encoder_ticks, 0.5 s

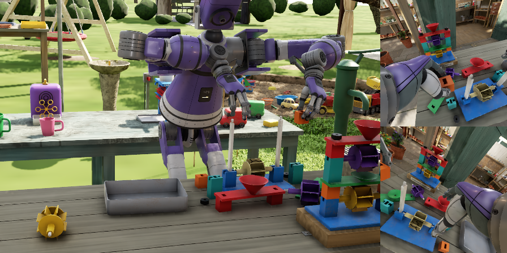R joints 134 41 -100 131 51 -78 99, 487 -48 250, 14 13 -98, 99 1 14, 93, tips 15 -7 124, 24 101 126, 6 100 125, -10 40 66. L joints 138 69 -109 122 71 -47 72, 517 176 245, 1 -41 -91, -100 -3 0, 25, tips 16 -27 124, 24 -67 126, 6 -67 125, -10 -43 55. Torso joints 381. Base. Camera 2098 -792 665, -91 32 -25, 32 95 4
3569,2513,910,3543,2629,1163,3175,93,15,-7,124,24,101,126,6,100,125,-10,40,66,3621,2831,813,3436,2860,1509,2865,25,16,-27,124,24,-67,126,6,-67,125,-10,-43,55,381,0,0,2048

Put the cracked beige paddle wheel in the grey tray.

3438,2370,810,3441,2427,1152,3280,93,15,-7,124,24,101,126,6,100,125,-10,40,66,3624,2832,814,3437,2863,1507,2863,10,18,-47,118,23,-56,123,6,-58,122,-10,-43,55,380,0,0,2048
